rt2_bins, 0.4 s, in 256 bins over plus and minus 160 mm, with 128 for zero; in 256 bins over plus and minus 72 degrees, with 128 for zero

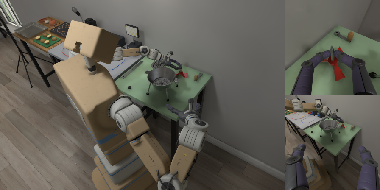R 301 -302 296, 44 80 -40, 84 -53 -12, 126, tips 0 -74 146, 0 74 147. L 688 132 82, 69 -47 -55, -57 -82 0, 4, tips 0 10 145, 0 -11 146. Base. Camera -178 -775 1046, 35 62 -70, 81 -58 -10

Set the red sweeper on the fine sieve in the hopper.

0 128 128 128 128 128 128 0 128 128 128 128 128 128 125 128 167 128 128 121 255 128 128 128 128 128 128 128 128 128
